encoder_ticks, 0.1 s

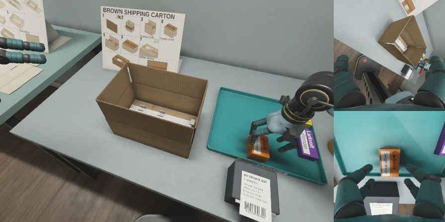R joints 90 85 -96 128 -93 85 -29, 364 -322 93, 0 0 -100, -31 -95 0, 68, tips 19 -42 131, 19 42 131, -19 42 131, -19 -42 131. L joints 125 96 -89 122 -59 90 -32, 371 301 330, 33 -47 -82, 28 -78 56, 112, tips 19 87 118, 19 -86 119, -19 -88 118, -19 88 118. Torso joints 614. Base. Head 0 52. Camera 127 0 548, 62 0 -79, 0 -100 0
3071,3019,960,3501,986,3021,1716,68,19,-42,131,19,42,131,-19,42,131,-19,-42,131,3475,3145,1037,3442,1380,3069,1679,112,19,87,118,19,-86,119,-19,-88,118,-19,88,118,614,0,0,2048,2047,2636

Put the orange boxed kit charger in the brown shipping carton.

3012,3008,922,3486,923,2945,1716,68,19,-43,131,19,42,131,-19,43,131,-19,-43,131,3475,3146,1037,3442,1380,3069,1679,112,19,87,118,19,-88,118,-19,-88,118,-19,88,118,614,0,0,2048,2047,2636
